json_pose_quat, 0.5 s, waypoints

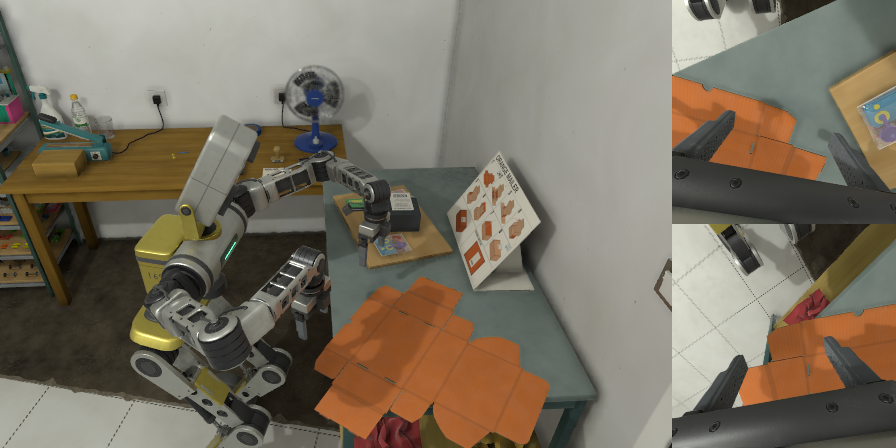R 369 -104 142, 2 5 -100, 30 95 6, 90. L 470 205 142, -2 -5 -100, 30 95 -5, 110. Base. Camera 630 -1007 1131, -18 79 -59, 98 22 0
{"right": {"position": [0.369, -0.104, 0.142], "rotation": [0.004, 0.153, 0.988, 0.027], "gripper": 0.090}, "left": {"position": [0.470, 0.205, 0.142], "rotation": [0.005, -0.153, -0.988, 0.027], "gripper": 0.110}, "base": [0.000, 0.000, 0.000]}

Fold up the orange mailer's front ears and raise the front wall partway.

{"right": {"position": [0.369, -0.104, 0.143], "rotation": [0.005, 0.153, 0.988, 0.027]}, "left": {"position": [0.468, 0.206, 0.142], "rotation": [0.004, -0.153, -0.988, 0.027]}, "base": [0.059, -0.002, -0.062]}
